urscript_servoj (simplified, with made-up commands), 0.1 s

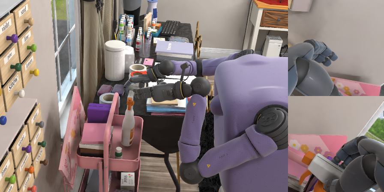R joints 56 47 -47 119 27 -72 63, 580 -216 970, 33 17 -93, 94 -8 32, 19, tips 17 22 106, 26 57 106, 7 57 106. L joints 56 4 -30 136 5 -109 106, 500 59 1157, 54 -75 -39, -79 -61 8, 83, tips 17 11 104, 26 -92 107, 7 -92 107. Torso joints 295. Camera 479 1273 1817, 3 -87 -50, -100 -6 5
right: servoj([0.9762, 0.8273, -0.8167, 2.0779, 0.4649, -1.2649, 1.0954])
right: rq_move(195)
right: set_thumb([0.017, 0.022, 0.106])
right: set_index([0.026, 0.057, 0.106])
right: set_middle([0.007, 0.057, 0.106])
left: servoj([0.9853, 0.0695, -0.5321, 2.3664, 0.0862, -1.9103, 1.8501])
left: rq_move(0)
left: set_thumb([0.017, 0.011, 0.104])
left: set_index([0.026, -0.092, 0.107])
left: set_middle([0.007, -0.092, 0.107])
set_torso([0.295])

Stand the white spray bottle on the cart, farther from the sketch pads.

right: servoj([0.9708, 0.9344, -0.7851, 2.0671, 0.5777, -1.1959, 1.0556])
right: rq_move(241)
right: set_thumb([0.020, 0.050, 0.094])
right: set_index([0.026, 0.039, 0.098])
right: set_middle([0.007, 0.048, 0.103])
left: servoj([0.9863, 0.0693, -0.5318, 2.3672, 0.0862, -1.9120, 1.8500])
